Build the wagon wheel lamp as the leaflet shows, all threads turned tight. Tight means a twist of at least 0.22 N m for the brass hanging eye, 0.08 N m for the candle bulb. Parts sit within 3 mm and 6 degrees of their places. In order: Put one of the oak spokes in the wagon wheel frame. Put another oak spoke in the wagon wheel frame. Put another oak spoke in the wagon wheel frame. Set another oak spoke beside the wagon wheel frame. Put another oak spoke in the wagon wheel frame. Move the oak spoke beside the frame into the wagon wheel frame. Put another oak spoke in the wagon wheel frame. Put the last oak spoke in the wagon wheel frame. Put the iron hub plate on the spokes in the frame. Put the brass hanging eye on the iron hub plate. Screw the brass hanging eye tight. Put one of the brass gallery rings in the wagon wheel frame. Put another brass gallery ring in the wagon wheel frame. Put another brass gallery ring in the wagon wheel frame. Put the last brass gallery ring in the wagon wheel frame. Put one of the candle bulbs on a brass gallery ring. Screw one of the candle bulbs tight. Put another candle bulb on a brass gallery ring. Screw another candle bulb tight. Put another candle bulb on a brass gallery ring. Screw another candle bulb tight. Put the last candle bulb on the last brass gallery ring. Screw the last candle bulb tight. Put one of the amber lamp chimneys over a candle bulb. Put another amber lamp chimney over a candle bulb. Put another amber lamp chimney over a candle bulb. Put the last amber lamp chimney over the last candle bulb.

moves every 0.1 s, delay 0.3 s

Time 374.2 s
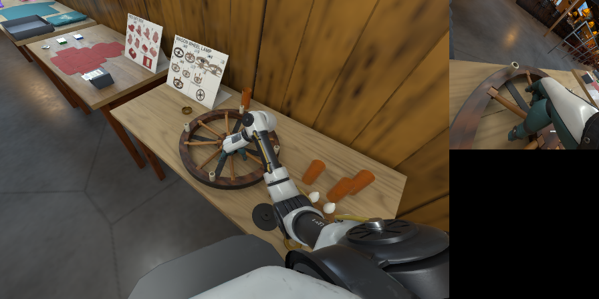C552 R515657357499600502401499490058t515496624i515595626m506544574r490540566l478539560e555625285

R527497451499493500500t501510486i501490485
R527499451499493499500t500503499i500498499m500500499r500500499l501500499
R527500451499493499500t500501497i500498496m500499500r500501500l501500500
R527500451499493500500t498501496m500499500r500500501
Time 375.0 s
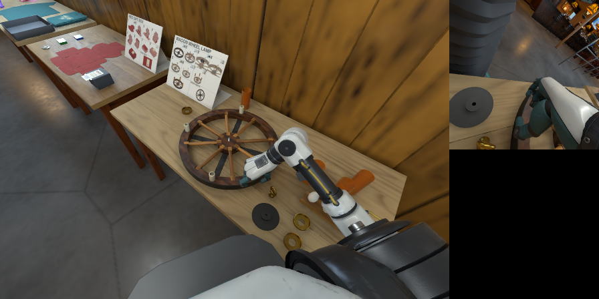C552 R535652321500600501404500472030t515516608i516578608m506543574r490540566l479539560e603610263

R509529481500496500500
R503527492
R499517498
R499506500
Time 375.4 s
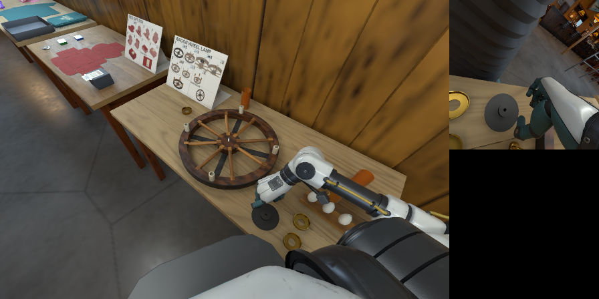C552 R543659306500600500406500465029t516516607i516578608m506544574r490540566l479539560e614598256

hold
hold
hold
hold
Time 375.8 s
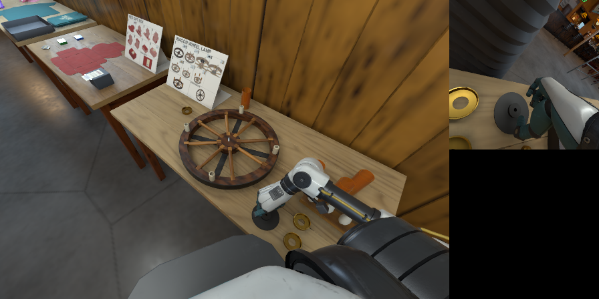C552 R544665305500600500407500463029t516516607i516578608m506544574r490540566l479539560e610604253

hold
R498499502
hold
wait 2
R498509501
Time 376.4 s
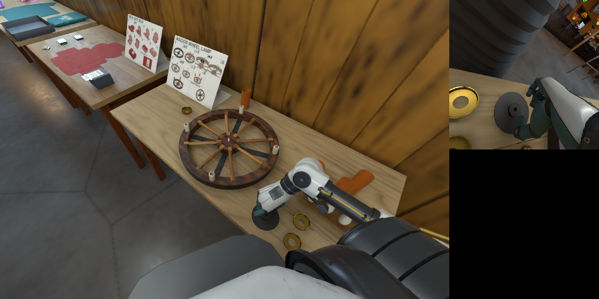C552 R544665305500600500407500463029t516516607i516578608m506544574r490540566l479539560e610604253

R498518501
R498522500
R499519500
R499512500
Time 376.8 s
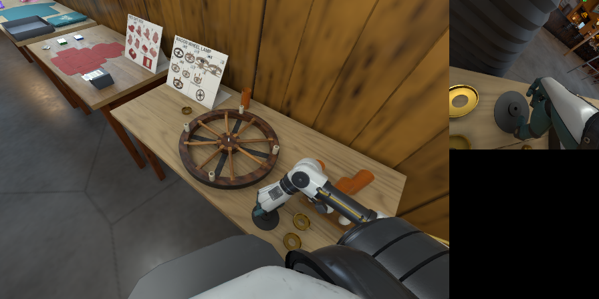C552 R544668305500600500407500463029t516516607i516578608m506544574r490540566l479539560e609606252

hold
hold
hold
R499500500
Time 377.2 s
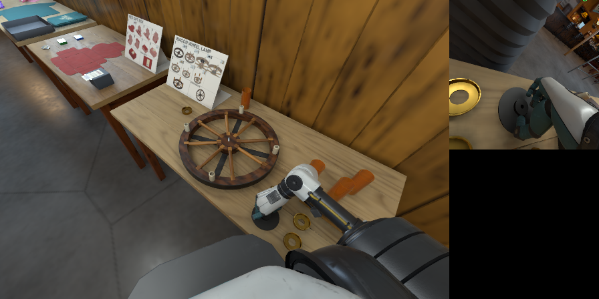C552 R544674305500600500407500463029t516516607i516578608m506544574r490540566l479539560e601614248

R499502500
R499503500
R498503501
R498504501
R499504500
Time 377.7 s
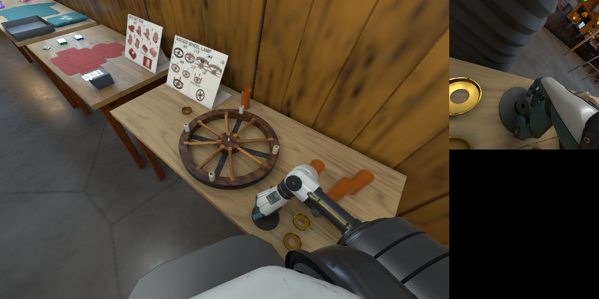C552 R544675305500600500407500463029t516516607i516578608m506544574r490540566l479539560e601614248

R499504499
R499504500
R499499500
hold
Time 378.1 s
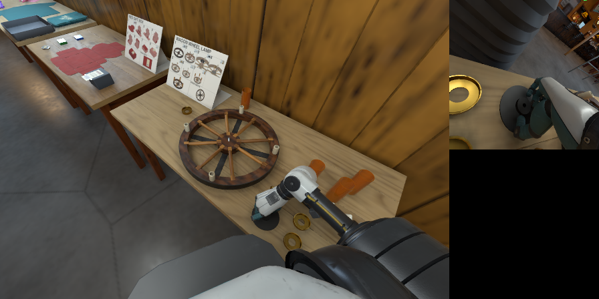C552 R544677305500600501407500463029t516516607i516578607m506544574r490540566l479539560e599616247

hold
R499499500
hold
hold
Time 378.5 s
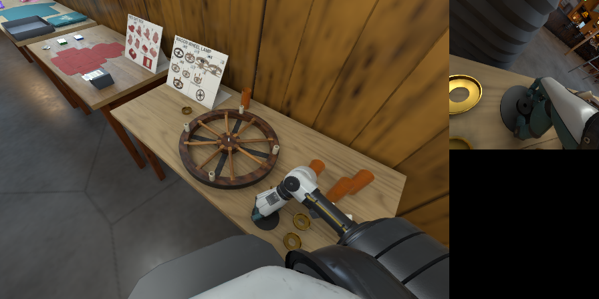C552 R544677305500600500407500463029t516516607i516578607m506544574r490540566l479539560e599616247

Rt500501500i500499500
Rt501505499i501495500
R500499500
Rt501505500i501495500
R499499500i500495500
Ri500495500
Rt500501500i500495500
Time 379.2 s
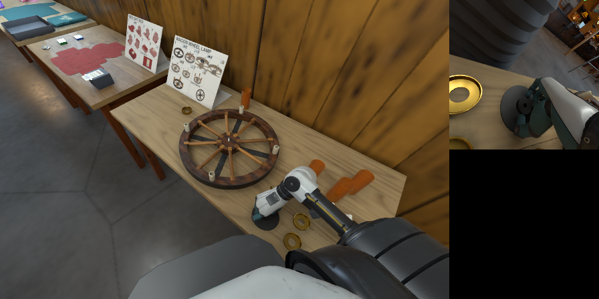C552 R544677305500600500407500463023t517520606i517573607m506544574r490540566l479539560e599616247

Rt500502500i500498500
R499499500i500501500
Rt500504498i501495498m500500499r500500499l500500499
Rt501508497i502490496m500500497r500500497l500500498
Rt501511496i502487495l501500497
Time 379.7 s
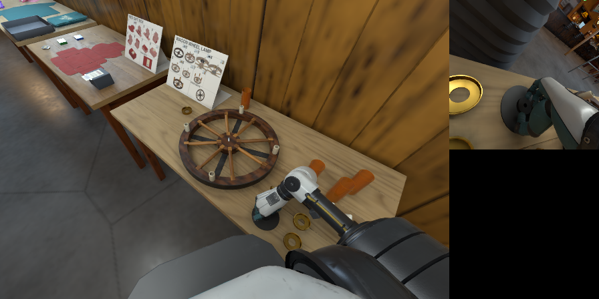C552 R544677305500600500407500463017t517524606i517569607m506544574r490540566l479539559e599616247

Rm500500497r500500497
R499490500t501513496i502487495m500500497r500500497l501500497
R499476500m500500497r500500497
R499464501500503500500m500500497r500500497l500500498
R498458502500506500500m500500497r500500497l500500498
R498458503499507500500
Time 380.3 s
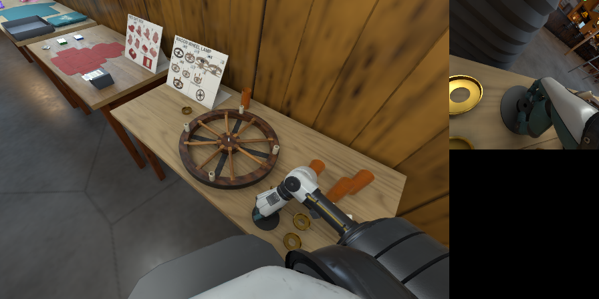C552 R544675305500600500407500463017t517524607i517568608m506544570r490540562l480539556e602613248

R493461514499509500500m500500497r500501497l500501498
R486465530500513500500
R481475544500515500500m500500497
R479487550500516500500
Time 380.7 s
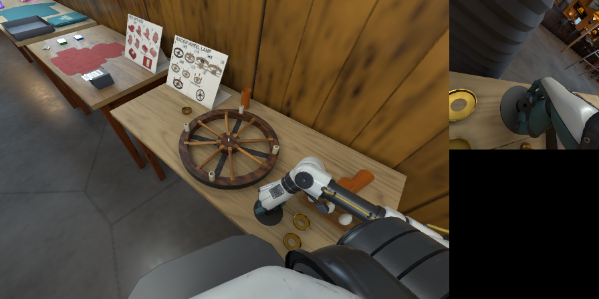C552 R544660306500600500404500470017t517524607i517568608m506544566r491540559l479539553e617593259

R478495553500517500500m500501498r499501499l500501499
R477498554501518500500
R477498555501518500500
R478498554500518499500
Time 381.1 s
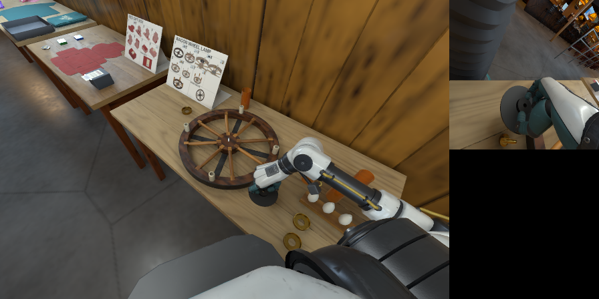C552 R537652323500600500400500491017t517524607i517568608m506544563r491541557l479540552e602610264

R478498555500519499500r500502499l500501499
R478499554501519499500
R478499554501518499500
R478498554501518499500
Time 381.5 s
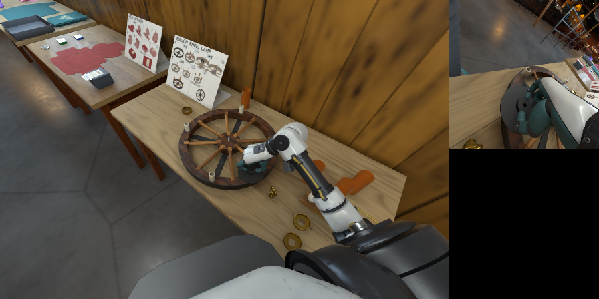C552 R529652345500600499401500516017t517524607i517568608m506545562r490541556l478541551e577624274

R479498553502517499500
R479499554502517499500
R480502552501515499500
R482506548501513500500
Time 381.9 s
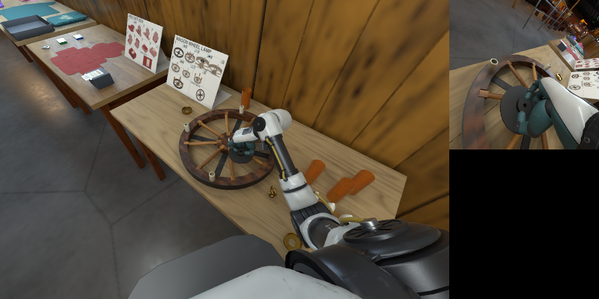C552 R521652367500600499409500540017t517524607i517568608m506545562r490543556l478542550e556624287

R486513536502510500500
R492518521502507499500
R497516508501504499500
R500508502501502499500
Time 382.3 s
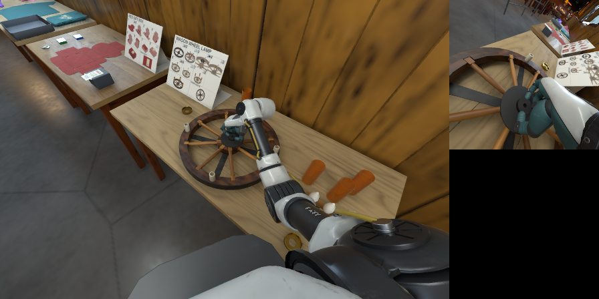C552 R514654385500600499417500556017t517524607i517568608m506545562r490543556l478542550e545618296

hold
hold
hold
R500498499500500501500
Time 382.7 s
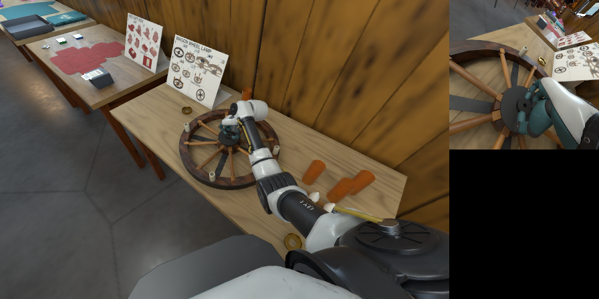C552 R512660391500600500421500562017t517524607i517568608m506545562r490543556l478542550e541616299

R500499499500500502500
R500501499
R500503498500500501500
R500503498
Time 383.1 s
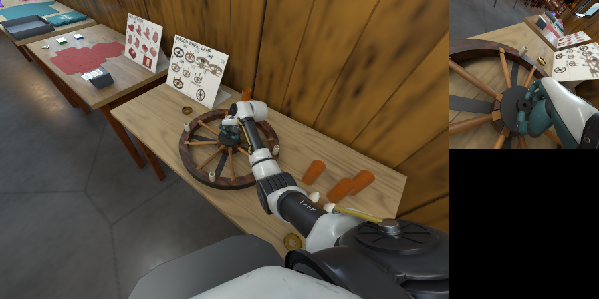C552 R512660391500600500421500562017t517524607i517568608m506545562r490543556l478542550e541616299

R500503499
R499503499
R499503499
R499503499
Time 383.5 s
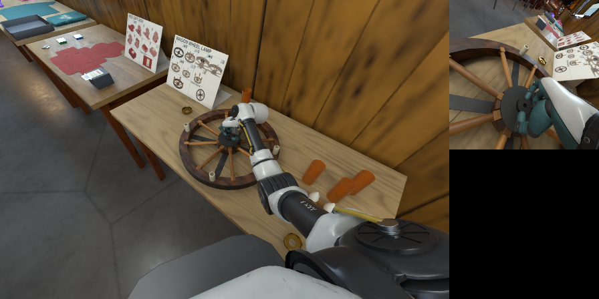C552 R512663391498600500421499562017t517524607i517568608m506545562r490543556l478542550e541616299

R500503499
R500503498
R500504498
R499503499
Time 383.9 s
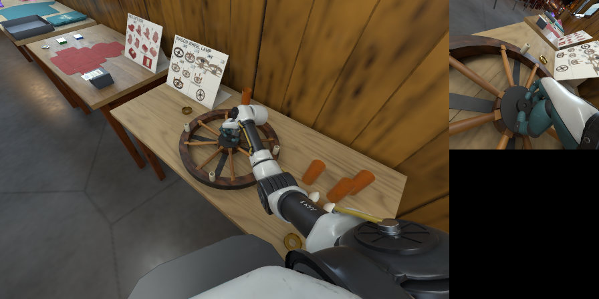C552 R512665391498600500421499562017t517524607i517568608m506545562r490543556l478542550e541616299

R499501499t500512495i503486493
R499497498
R500497498
hold
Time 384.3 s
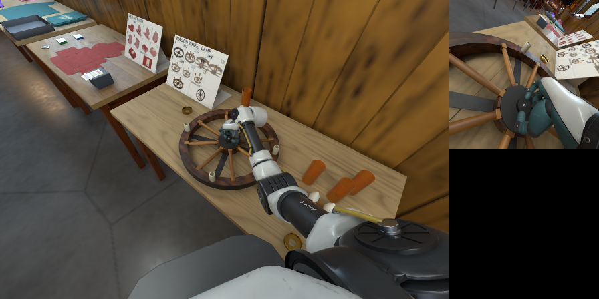C552 R512666391498600500421499562017t517524607i517568608m506545562r490543556l478542550e541616299

hold
hold
hold
R499498499t500506498i501493497
Rt501500500i500499500
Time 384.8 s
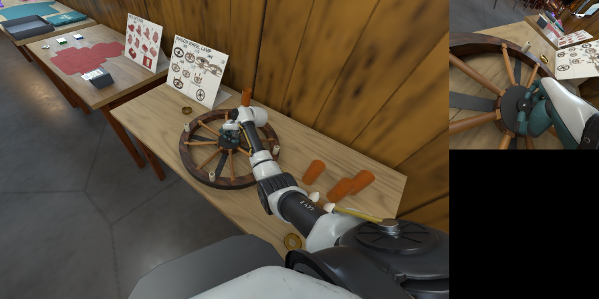C552 R512666391498600500421499562017t517524607i518568608m506545562r490543556l478542550e541616299

R499497499t500498500i500502500
Rt499495500i499504500
Rt498491501i499510499m500499503r500499502l500499501
Rt498492500i498509499m500499506r500496503l501498505
Rt499496500i499506499r500499505l500499504
Rt500500499m500500506r500499504l501498504
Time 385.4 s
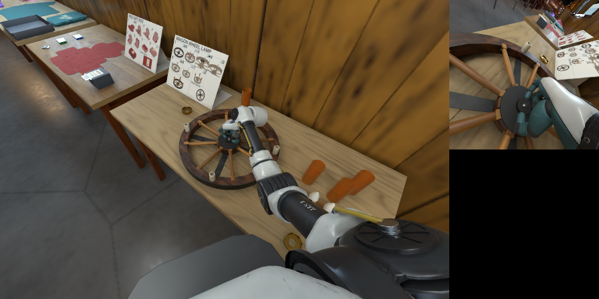C552 R512666391498600500421499562024t517519607i517573608m506545563r490543556l478542551e541616299

Rm500500506r500501505l500499504
R499497499i500499500r500499505l501499504
R499492499m500500503
R499483499r500500502
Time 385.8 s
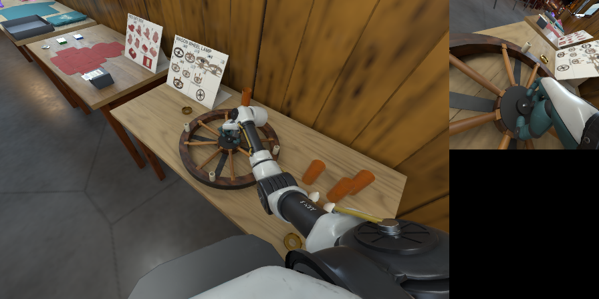C552 R512666391498600500421499562030t516516607i516579607m506544571r490541562l478539556e541616299

R500478499r500500501l500500501
R500478499
R500483498
hold
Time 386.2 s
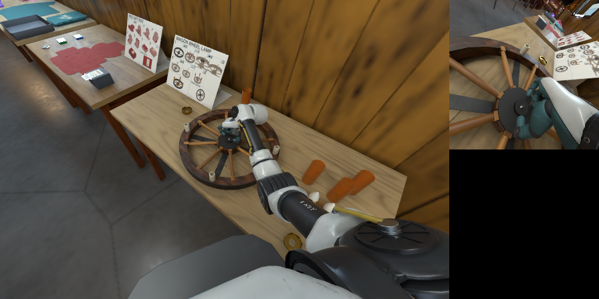C552 R512662391498600500421499562030t516516607i516578607m506544574r490540565l479539559e541616299

hold
hold
hold
Rt501498504i499503506m500500505r500500501
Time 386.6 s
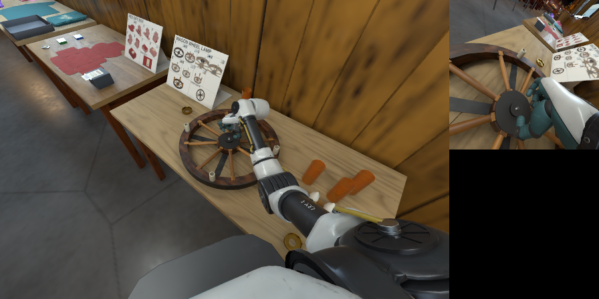C552 R512658391498600500421499562030t516516607i516578607m506544574r490540566l479539559e542616300

Rt503491512i500512514m499503521r499499514l501499504
Rt500482516i502522516m498524542r498511540l501501526
Rt497476512i504523510m498548544r495544554l497524546
Rt499482505i505514503m499557529r498560541l492559540
Rt499490500m500535511r499551516l492562517
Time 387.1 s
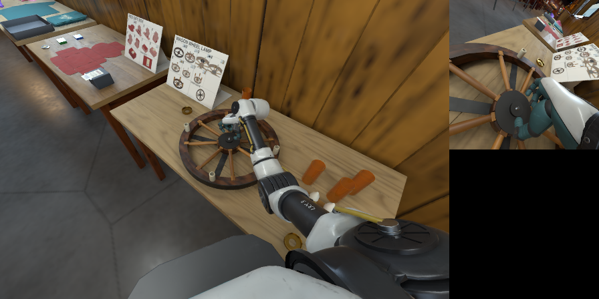C552 R512658391498600500421499562047t518507619i516591622m505547597r490539582l480537567e542616300

Rt500496499i502501500m500519500r501530500l496537499
Rm500508499r501514498l500513495
Rr500507499l500507496
Rl500507496
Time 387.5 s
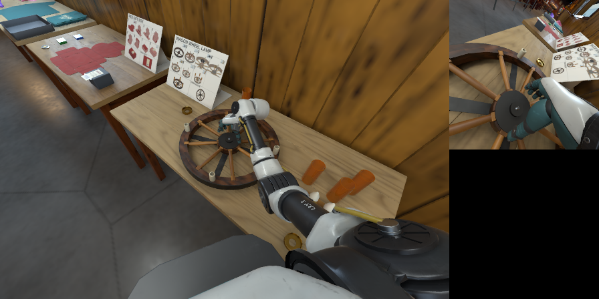C552 R512658391498600500421499562096t516489623i521605624m504600626r487600623l472597606e542616300

hold
R500497498t500510501i500495501m500494500r500494500l500494503
R504489492500497500500t500517501i500488501m500488500r500488500l500489505
R510482483500492500500i500486501m500488500r500489500
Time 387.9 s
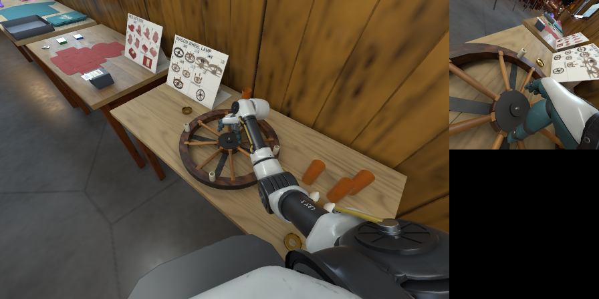C552 R512657391498600500421499562096t515488623i521606624m504606625r487607622l472601604e542616300

R519484470500487500500t499513500i500489500m500488500r500489500l500490503
R525490459500484500500t499514500i500489500m500488500r500488500l500486501
R529495454500481499500t500515500i500489500m500488500r500488500l500487500
R528497455500480499500t500506500i500489500m500488500r500488500l500491499
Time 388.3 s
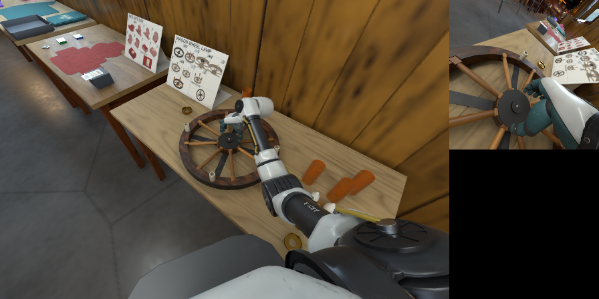C552 R516653385498600500416499554072t515505624i521591626m504593625r487594622l472590609e548618297

R527498457499480500500t500503500i500489500m500488500r500488500
R525499459499480500500t500502500i500495500m500495500r500495500l500499500
R525499460499480500500i500496500m500496500r500495500
R525499460499480500500t500503500
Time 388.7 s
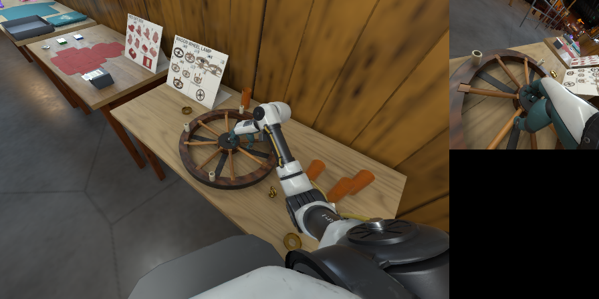C552 R525652370499600500406499534047t515517624i521579626m504580625r487581622l472577609e560622290

R525498460500479500500t500504499i500495499m500498499
R525498459500479500500t500501500i500499500m500499500
R527499458499480500500
R528500457499481500500
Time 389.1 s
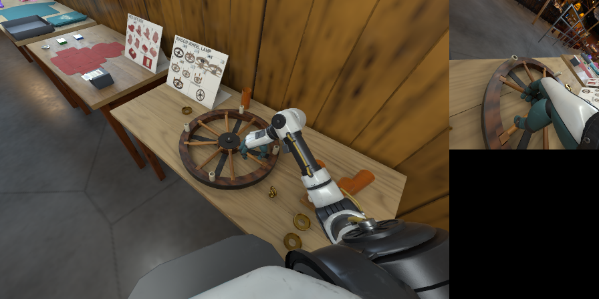C552 R536652354500600500400500507039t515519624i521574626m504574625r488574622l472576609e578620282

R528501457500482500500
R526502458500484500500
R520506467499487500500
R513510479499491500500
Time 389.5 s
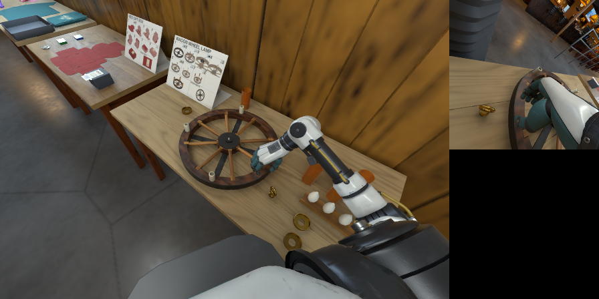C552 R548652336500600500403500476038t515520624i521573626m504573625r488574622l472576609e603607272

R505508490
R501503497
R499499500500500500500
hold
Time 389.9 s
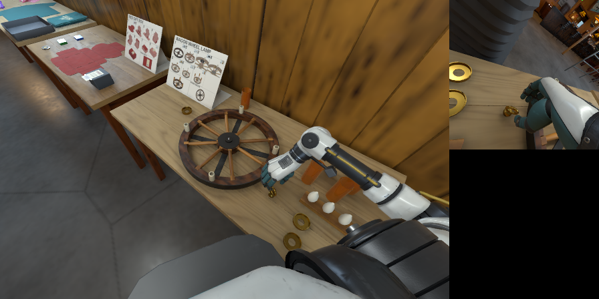C552 R554656326500600500407500463038t515520624i521573626m504573625r488574622l472576609e611597269

hold
R499512500
R499525500
R499532499
R499531500
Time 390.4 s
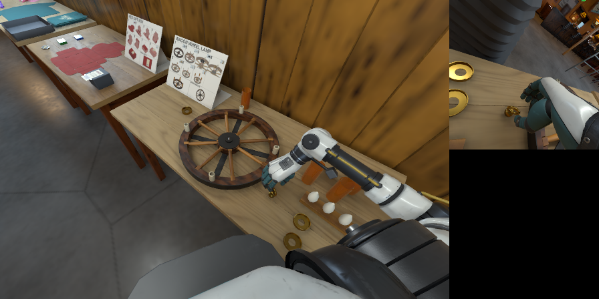C552 R554656326500600500407500463038t515520624i521573626m504573625r488574622l472576609e611599268

R499528500
R498523500
R499513499
hold
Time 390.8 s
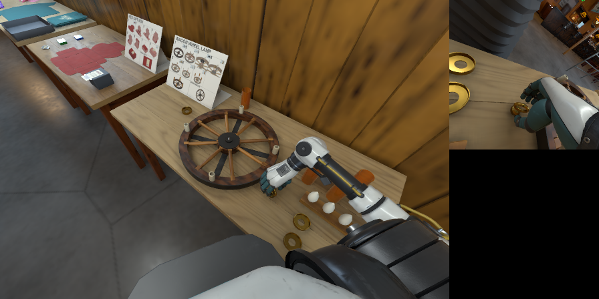C552 R554669326500600500407500463038t515520624i521573626m504573625r488574622l472576609e601611264

hold
Rt500505500i500494500m500495500r500495500l500494500
hold
Rm500495500r500494500
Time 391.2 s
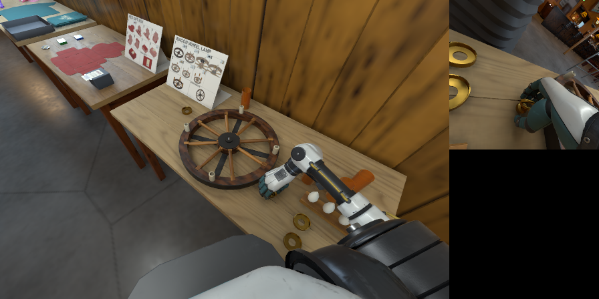C552 R554674326500600500407500463038t515520624i521573626m504573625r488574622l472576609e599613264

Rt500504500i500493500m500495500r500494500l500495500
Rt500504500i500493500m500495500r500494500l500495500
Rt500504500i500493499m500495500r500494500l500495500
Rt500504500i500492499m500495500r500494500l500495500
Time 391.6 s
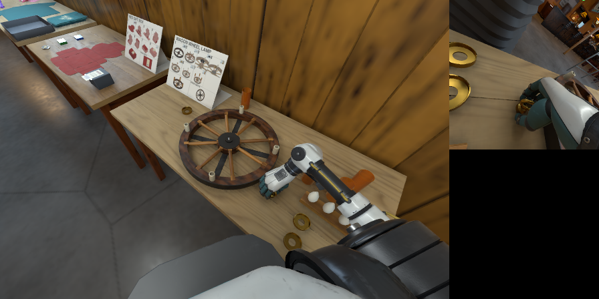C552 R554674326500600500407500463029t515524624i521569626m504568625r488568622l472570609e599613264

Rt500505500i500493499m500495500r500494500l500495500
Rt500503499i500498499m500499499l500495500
Rt501510497i500496498m500499498
Rt501516495i500493497m500497498
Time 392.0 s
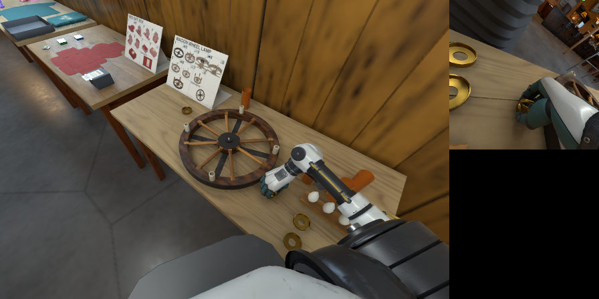C552 R554674326500600500407500463020t515528625i521563626m504563626r487560622l472564609e599613264

Rt502517495i499491497
R499497500t501513497i499492498
R499485501500501500500t501514496i499491497m500494498
R500472504500504500500t501511497i500492498m500495498
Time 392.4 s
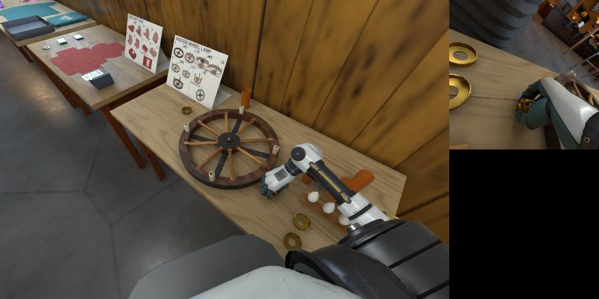C552 R554674326500600500407500463018t515530624i521562625m504563625r488557622l472560609e599613264

R504468513500510500500t501508498i500493498
R507472522500516500500t501509497
R508477527500519500500t501512497i499492498
R508480528500520500500t501514496
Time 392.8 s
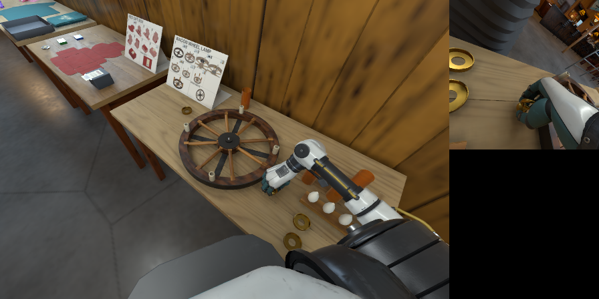C552 R554667327500600500406500467017t515530624i521562625m504563625r488557622l472560609e603609265

R508482527500521500500i499491497
R508482526500521500500t501516495i500489496m501494498r500499500l500498500
R508482526501520500500
R508482526501518500500
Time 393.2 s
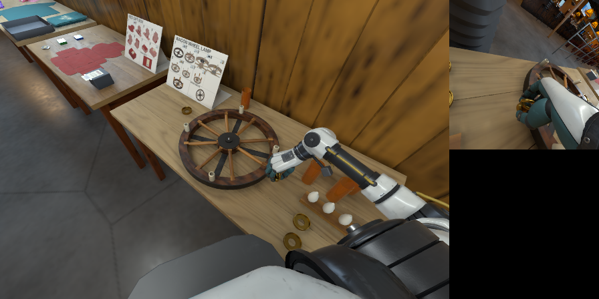C552 R558659337500600500400500493017t515530624i521562626m504563625r488557622l472560609e610599269

R507484524500514500500
R506486520500511500500
R503491512500506500500
R500495505501503499500
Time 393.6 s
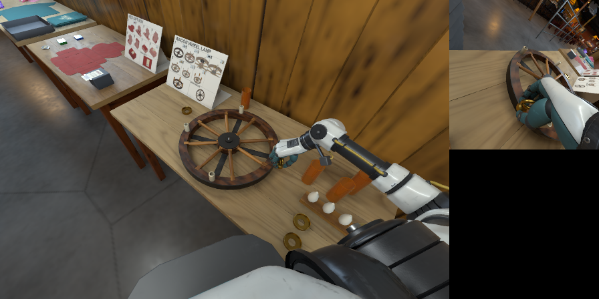C552 R561652348500600500402500519017t515530624i521561625m504563625r488556622l472558609e613592272

R499498500
hold
hold
B501503505
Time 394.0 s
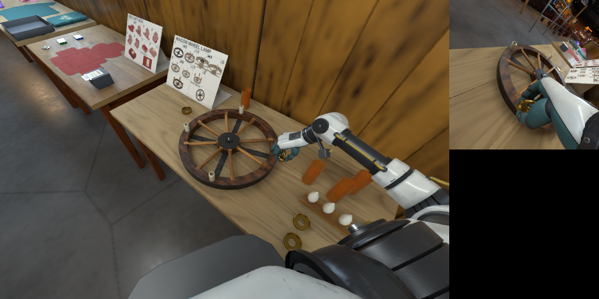C552 R563649352500600500404500527017t515530624i521561625m504563625r488556622l472558609e613592274

B505510518
B509521536
B512530551
B514534558
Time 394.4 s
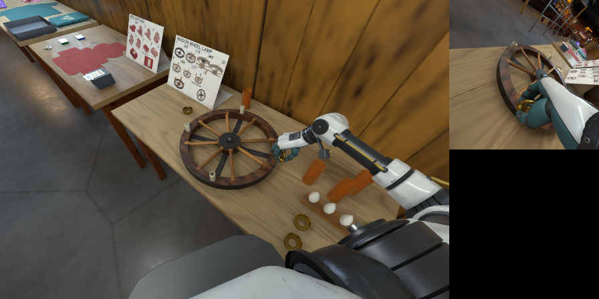C552 R562650352500600500404499527017t515530624i521561625m504563625r488556622l472558609e611591274

B514533557
B512528548
B508519534
B503508515
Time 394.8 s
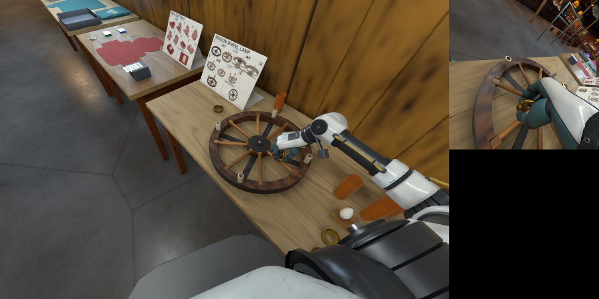C552 R563649352500600500404500527017t515530624i521561625m504563625r488556622l472558609e614592273

hold
R503499498500500501500
Rt503516496i499491498m500493498
hold
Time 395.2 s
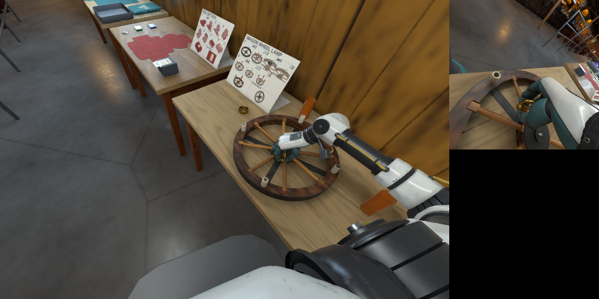C552 R565649352501600500404501527017t515530624i522561625m504563625r488556622l472558609e616591273

hold
hold
hold
hold
